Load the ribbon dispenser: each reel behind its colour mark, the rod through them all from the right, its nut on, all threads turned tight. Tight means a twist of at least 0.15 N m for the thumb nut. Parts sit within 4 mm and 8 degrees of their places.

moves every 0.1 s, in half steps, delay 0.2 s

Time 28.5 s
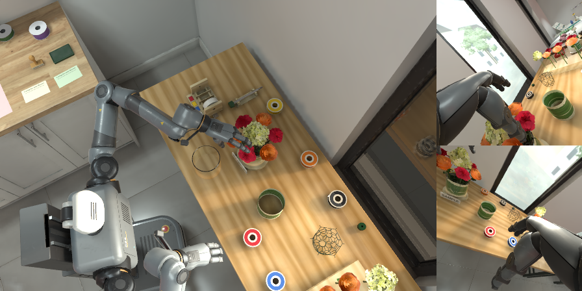C568 R475817278500600500597500524096t517487622i529606623m506607625r482607621e445805190 L506814370546588487417548529096t516511622i529395624m506394625r487460567e386805426

L533488393522512483500
L533490393522514483500
L532490391524514484500
L530492393524514484500e590502447
L529498394521514484500e580496442
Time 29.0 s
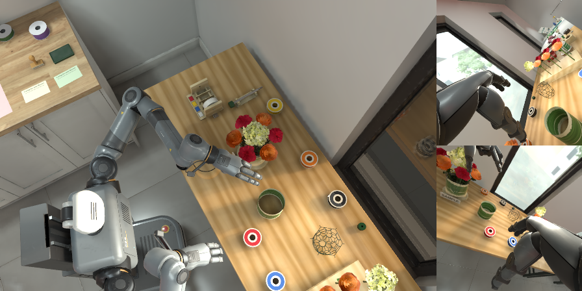C568 R475817278500600500597500524096t517487622i529606623m506607625r482607621e445805190 L515811342558581499429551549096t516511622i529395624m506394625r487460567e413811420

L528516403521516484500
L525534411521520487500
L522554419522522489500
L519568422522524489500
L517578426520526490500
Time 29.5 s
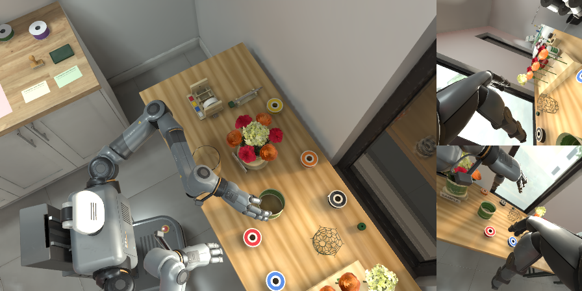C568 R475817277500600500597500524096t517487622i529606623m506607625r482607621e444805190 L523813315569573505445547569096t516511622i529395624m506394625r487460567e433812405

L515584430519528491500e527530468
L515586430520528490500
L517584432520528490500
L515586430522528491500
L515586430522528491500
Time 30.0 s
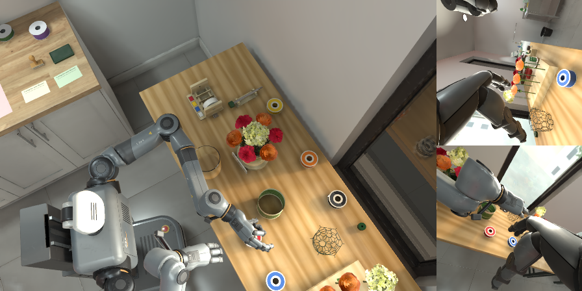C568 R475817277500600500597500524096t517487622i529606623m506607625r482607621e445805190 L528834294576565502468536588096t516511622i529395624m506394625r487460567e442820394

L517586429520528490500
L517586429519526491500
L515584430520526493500
L517584432522528491500
L517584432522528491500
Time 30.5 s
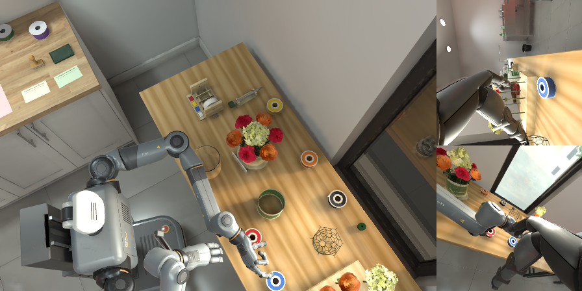C568 R475817277500600500597500524096t517487622i529606623m506607625r482607621e445805190 L532857275581558494494518598096t516511622i529395624m506394625r487460567e450827379

L515578436519524491500
L509548459512516495500
L504516486
hold
hold
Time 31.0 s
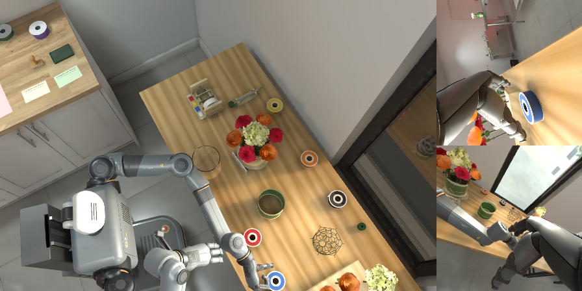C568 R475817277500600500597500524096t517487622i529606623m506607625r482607621e445805190 L536877258583554486517500599096t516511622i529395624m506394625r487460567e453829360

L500498503
hold
hold
hold
hold
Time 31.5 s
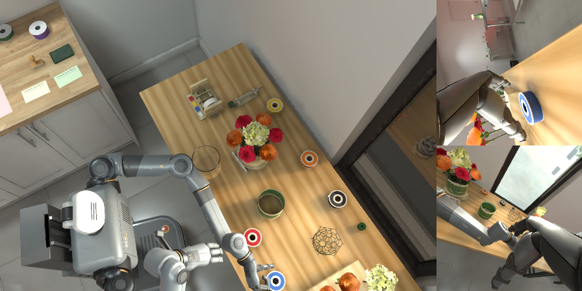C568 R475817277500600500597500524096t517487622i529606623m506607625r482607621e445805190 L536877258582555485517501599096t516511622i529395624m506394625r487460567e453829360

hold
L511516503t500498501i500505501m500503500
L521532505t500496501m500505500
L521538503m500505500
L518536500t500495501i500503500m500502500
L514528501t500499500i500499500m500501500
